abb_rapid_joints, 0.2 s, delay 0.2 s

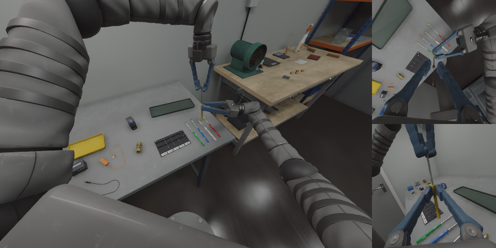R joints 52 12 -43 54 -74 97 -111, 583 64 177, -28 95 11, 95 29 -13, 7. L joints 124 16 -123 71 -75 99 -4, 587 86 279, -9 -10 -99, -26 -96 12, 17. Camera 96 21 575, 65 18 -74, 27 -96 0
T_ROB_R: MoveAbsJ [52.4,11.9,-43.5,53.6,-74.3,97.4,-110.8], vmax, fine, tool0;
T_ROB_R: g_MoveTo 7.5;
T_ROB_L: MoveAbsJ [123.7,16.1,-123.0,71.0,-74.6,98.9,-4.3], vmax, fine, tool0;
T_ROB_L: g_MoveTo 17.3;

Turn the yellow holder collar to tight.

T_ROB_R: g_MoveTo 5.2;
T_ROB_L: MoveAbsJ [124.2,15.7,-124.0,71.0,-73.7,98.4,12.0], vmax, fine, tool0;
T_ROB_L: g_MoveTo 7.2;
